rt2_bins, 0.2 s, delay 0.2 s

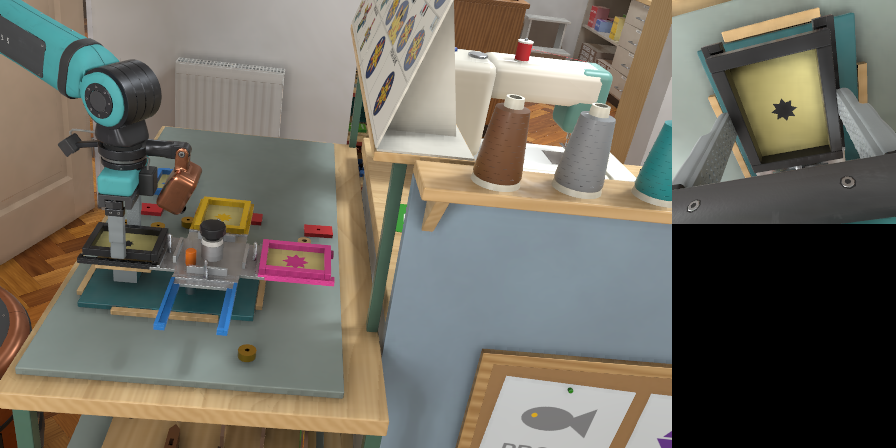R 558 -390 97, 0 0 -100, 17 98 0, 83. Camera 641 -1324 620, 22 86 -46, 97 -19 11

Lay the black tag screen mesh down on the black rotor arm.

0 128 128 126 128 128 128 85
